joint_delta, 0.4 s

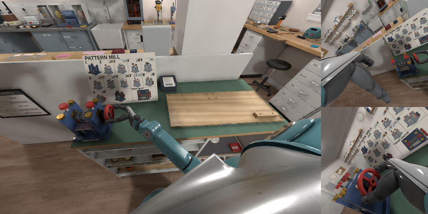R joints 8 -2 -21 103 21 -21 75, 529 8 974, 42 91 1, 90 -42 -14, 84, tips 15 -1 125, 24 98 125, 6 98 125. L joints 120 48 -57 109 89 -115 59, 413 230 1322, 0 0 -100, -100 0 0, 96, tips 15 12 123, 21 -106 124, 4 -106 125. Torso joints 328. Base. Head -30 48. Camera 129 -40 1383, 58 -33 -74, -50 -87 0

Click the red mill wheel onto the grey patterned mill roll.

R513497485482463508537485t503544495i499476501m500478499 L499501500501500501500500 B500500500
